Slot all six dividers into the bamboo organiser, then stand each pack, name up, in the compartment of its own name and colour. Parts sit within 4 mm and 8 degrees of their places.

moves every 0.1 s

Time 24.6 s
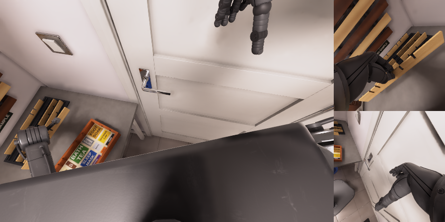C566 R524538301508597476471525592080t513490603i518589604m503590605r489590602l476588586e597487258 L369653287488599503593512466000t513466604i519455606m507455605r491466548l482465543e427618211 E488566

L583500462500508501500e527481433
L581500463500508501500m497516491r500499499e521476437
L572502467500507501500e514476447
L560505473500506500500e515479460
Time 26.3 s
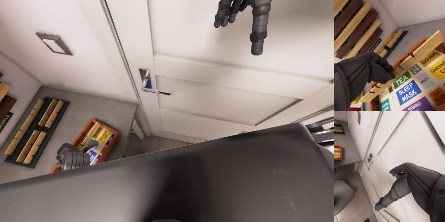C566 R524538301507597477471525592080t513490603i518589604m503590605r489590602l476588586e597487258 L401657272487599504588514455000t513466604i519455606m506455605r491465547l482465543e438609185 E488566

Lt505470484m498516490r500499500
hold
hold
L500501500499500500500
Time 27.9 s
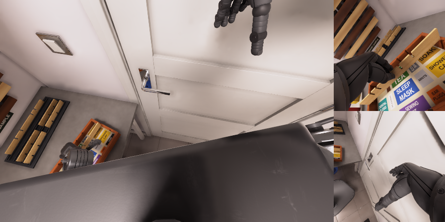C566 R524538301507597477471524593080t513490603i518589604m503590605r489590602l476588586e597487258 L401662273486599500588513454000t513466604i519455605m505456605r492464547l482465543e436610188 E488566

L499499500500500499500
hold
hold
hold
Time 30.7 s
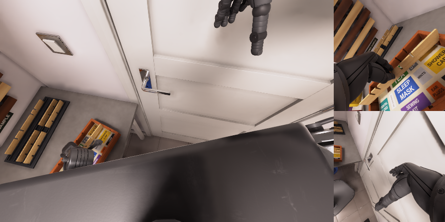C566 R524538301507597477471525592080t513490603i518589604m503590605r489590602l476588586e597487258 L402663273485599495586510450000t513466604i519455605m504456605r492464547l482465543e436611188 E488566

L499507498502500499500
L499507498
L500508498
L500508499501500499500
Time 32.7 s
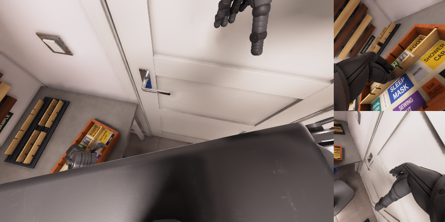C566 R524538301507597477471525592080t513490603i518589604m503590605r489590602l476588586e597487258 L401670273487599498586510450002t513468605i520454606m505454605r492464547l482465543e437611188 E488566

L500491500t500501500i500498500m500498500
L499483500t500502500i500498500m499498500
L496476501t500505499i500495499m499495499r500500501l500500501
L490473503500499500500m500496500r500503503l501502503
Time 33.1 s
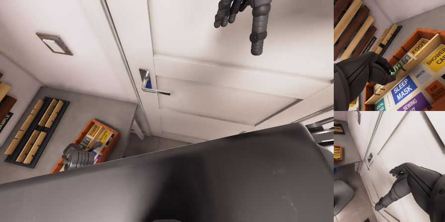C566 R524538301507597477471525592080t513490603i518589604m503590605r489590602l476588586e597487258 L401665273487599498586510450008t513471604i519450605m504451605r492464548l482465544e436610188 E488566

L476479510500498499500t500503500i500497500m501497500r500502505l500502504
L461487516501496499500r500501503l500501502
L443494524501494499500r500500502l500500501e466509529
L431498529502492499500r500500502l501500501e460509538
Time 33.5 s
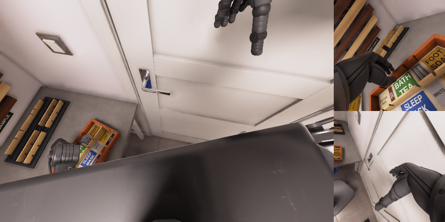C566 R524538301507597477471525593080t513490603i518589604m503590605r489590602l476588586e597487258 L391661277488599498588510453012t513473605i520448605m505449605r492466552l482467546e430612192 E488566

L422499532502492499500
L419499533502491498500r500500502l500500501
L418498533502491498500r500500502l500500501
L419498533503491499500l500500501
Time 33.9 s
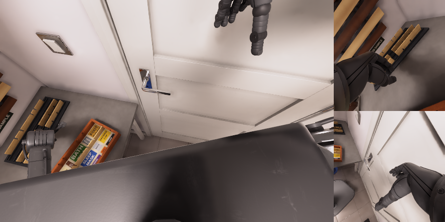C566 R524538301507597477471525593080t513490603i518589604m503590605r489590602l476588586e597487258 L367661287490600499592509462012t513473605i520448605m505449605r492466554l482467548e417614206 E488566

L419498533503491499500l500500501
L419498533503491499500r500500501l500500501
L420498533502491499500l500500502
L423498532502492500500
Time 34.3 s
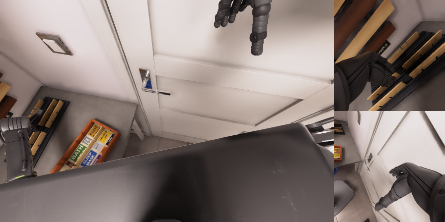C566 R524538301507597477471525593080t513490603i518589604m503590605r489590602l476588586e597487258 L342661298492600500595507471012t513473605i520448605m505449605r492466555l482467549e405611225 E488566

L433499527502493500500
L446501521502494500500
L464506514
L480509507
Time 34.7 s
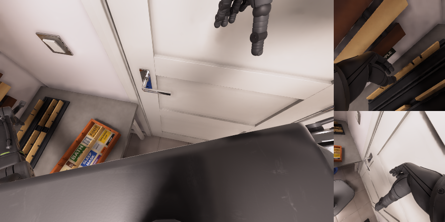C566 R524538300508597477471525593080t513490603i518589604m503590605r489590602l476588586e598487257 L322662306493600502597507478012t513473605i520448605m505449605r492466555l482467550e397604243 E488566

L492508503
hold
L500502500
hold
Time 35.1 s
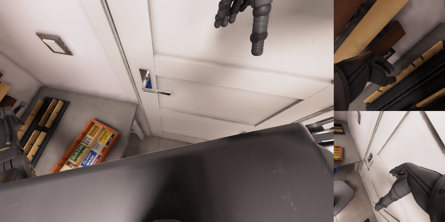C566 R524538300508597477471525592080t513490603i518589604m503590605r489590602l476588586e598487258 L320664306493600502597507479012t513473605i520448605m505449605r492466555l482467550e396602247 E488566

hold
hold
L501499499
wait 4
L502498498
hold
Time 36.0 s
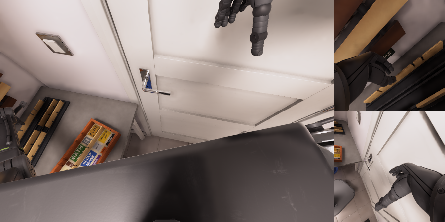C566 R524538300508597476471525592080t513490603i518589604m503590605r489590602l476588586e598487258 L320664306493600502597508479012t513473605i520448605m505449605r492466555l482467550e396602247 E488566

hold
hold
hold
L502501499
L502504499500499500500
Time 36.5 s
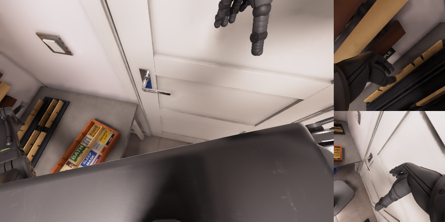C566 R524538300508597476471525592080t513490603i518589604m503590605r489590602l476588586e598487258 L321664306493600502597508479012t513473605i520448605m505449605r492466555l482467550e396602246 E488566

L502509499
L501513499
L501513499
L501511499
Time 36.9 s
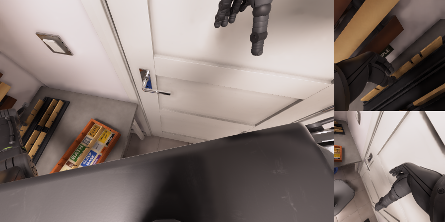C566 R524538300508597476471525592080t513490603i518589604m503590605r489590602l476588586e598487258 L321668306493600501598507479012t513473605i520448605m505449605r492466555l482467550e397602248 E488566

hold
hold
hold
hold
hold
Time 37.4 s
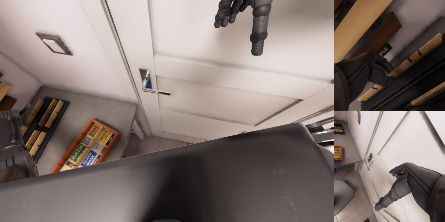C566 R524538300508597476471525592080t513490603i518589604m503590605r489590602l476588586e598487258 L321669306493600501598507479012t513473605i520448605m505449605r492466555l482467550e397601249 E488566

L501500499t500494500i500505500m500505500
hold
Lt500494500i500506500m500505500
Lt500494500i500506500m500505500
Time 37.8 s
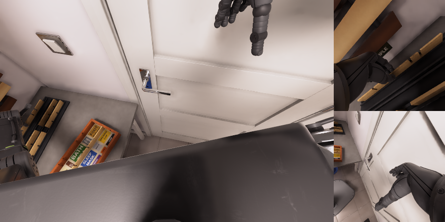C566 R524538300508597476471525592080t513490603i518589604m503590605r489590602l476588586e598487258 L321670306493600501598507479002t513468605i520453606m505453606r492466555l482467550e397601249 E488566

Lt500498500i500504500m500502500
Lt501487495i499506497m499505497r500500499l501500499
Lt503475487i497511494m499510493r500500497l501500498
L500498500t505468482i496515492m499514491
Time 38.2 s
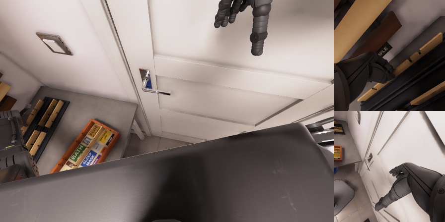C566 R524538300508597476471525592080t513490603i518589604m503590605r489590602l476588586e598487258 L321670306493600501598507479000t513465604i520454605m505454605r492466554l482467549e397601249 E488566

L501491500t504471483l501500498
L501482499t504471483i495516492m499515491r500500498l501500498
L503468498500503501500r500500498
L507457496500508501500m500514492r500500498l500500498e494505465
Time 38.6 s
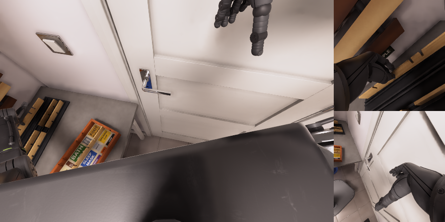C566 R524538300508597476471525592080t513490603i518589604m503590605r489590602l476588586e598487257 L321664306492600502597508478000t513466604i523456605m504455605r492466551l483467547e397602247 E488566

L515458492500516500500
L525467488500525500500r500500498l500500498
L534480485500534500500
L540490483500541500500
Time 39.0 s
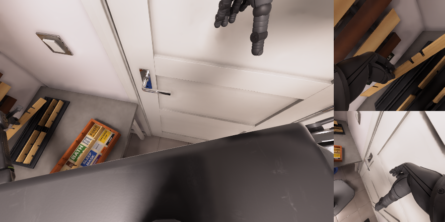C566 R524538300508597476471525592080t513490603i518589604m503590605r489590602l476588586e598487258 L327654303492600503591508458000t513466604i523456605m505454605r492467550l482467545e395604231 E488566

L543495482501545500500t504470483i492515492r500499498l500499499
L544498481501547500500
L545499481501547500500
L545499481501547500500
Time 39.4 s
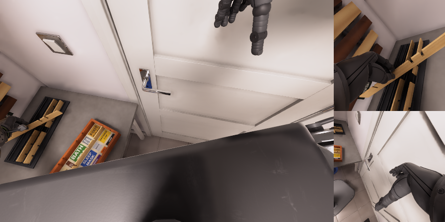C566 R524538301508597476471525592080t513490603i518589604m503590605r489590602l476588586e598487258 L340653298493600506560509421000t513466604i522456605m505455605r492466548l482466544e391598212 E488566

L544499481501546500500
L543499480501546500500t505470483i494516492r499499499l500499499
L543500480500546500500
L542499480501546500500
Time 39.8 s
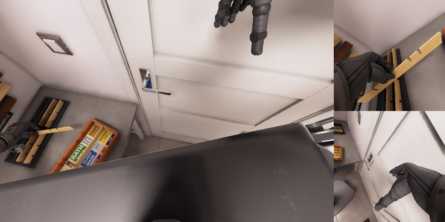C566 R524538301508597476471525592080t513490603i518589604m503590605r489590602l476588586e598487258 L354654292497600509515509401000t513465604i519455605m505455605r491465547l482465543e383583203 E488566

L543499481501546499500
L543498482502546499500
L543498482502547499500
L543498481502547499500
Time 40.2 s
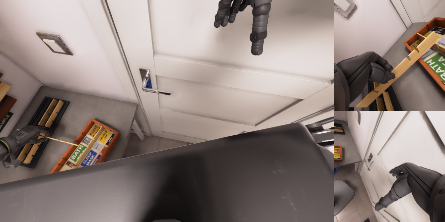C566 R524538301508597476471525592080t513490603i518589604m503590605r489590602l476588586e598487258 L369654286502599510460510409000t514465604i519454605m505456605r491465547l482465543e384582200 E488566

L543499481502547499500
L543499481501546499500t503471483r500499500
L542499482501546499500
L542499482501546499500
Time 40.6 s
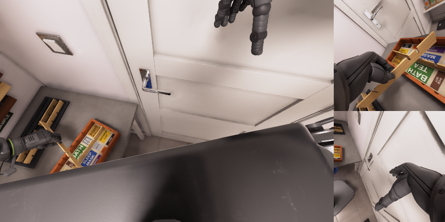C566 R524538301508597477471525592080t513490603i518589604m503590605r489590602l476588586e598487258 L382653280507599509421511439000t514465604i519454605m505456605r491464547l482465543e384584201 E488566

L542499482501547499500e491495516
L543499482501547499500e485487521
L543499482500547499500t502471484e480479526
L543499481500546499500e480479530
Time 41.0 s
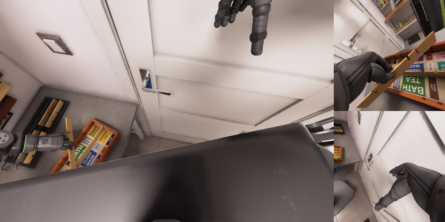C566 R524538301508597477471525593080t513490603i518589604m503590605r489590602l476588586e597487258 L396653275511599505402512485000t514465604i519454605m505456605r491464547l482465543e380581207 E488566

L541499481500546499500e484483531
L539500481500544499500e489490530
L535502484500539499500e494498527
L529504487500532499500e498504522
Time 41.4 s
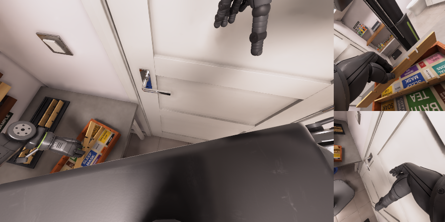C566 R524538301508597477471525592080t513490603i518589604m503590605r489590602l476588586e597487258 L408654269513599499406513531000t514465604i519454605m505456605r491464547l482465543e376577216 E488566

L520508491500522500500e501507516
L512511494500513500500e502508511
L506510496
Lt501471484
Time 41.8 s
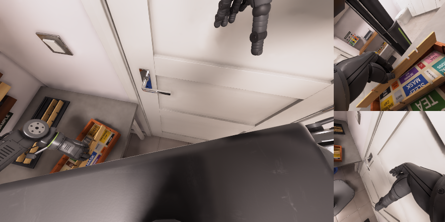C566 R524538301508597476471525592080t513490603i518589604m503590605r489590602l476588586e597487258 L412657268513599497411513545000t514465604i519454605m505456605r491464547l482465543e376579220 E488566

hold
hold
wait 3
L501500500500501501500
L501502500501504502500
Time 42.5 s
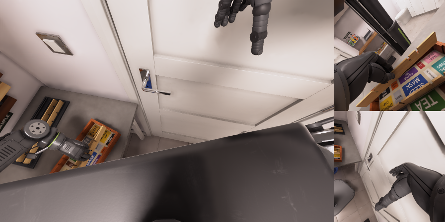C566 R524538301508597476471525592080t513490603i518589604m503590605r489590602l476588586e597487258 L412657268513599497412513545000t513465604i519454605m505456605r491464547l482465543e376579220 E488566

L502503500501507503500e500501507
L502504500502509503500
L502505500501508503500e499500509
L502506499e500500507
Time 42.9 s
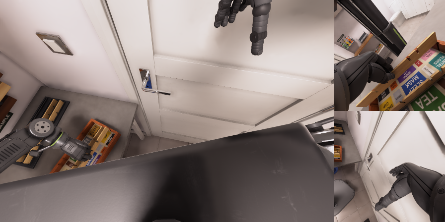C566 R524538301508597476471525592080t513490603i518589604m503590605r489590602l476588586e597487258 L412659268509600497416509553000t513465604i519454605m505456605r491464547l482465543e376580222 E488566

L501507499t500472484e500500506
L500507498e500499504
L500507498e499499504
L500506498e499499504
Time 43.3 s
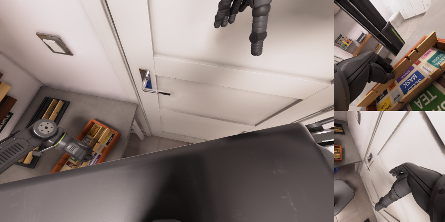C566 R524538301508597476471525592080t513490603i518589604m503590605r489590602l476588586e597487258 L412662268509600497416509554000t513465604i519454605m505455605r491464547l482465543e376580224 E488566

L501506499e500501505
L501506500499500501500e501502506
L501507500e501502507
L501507500498500501500e501502507
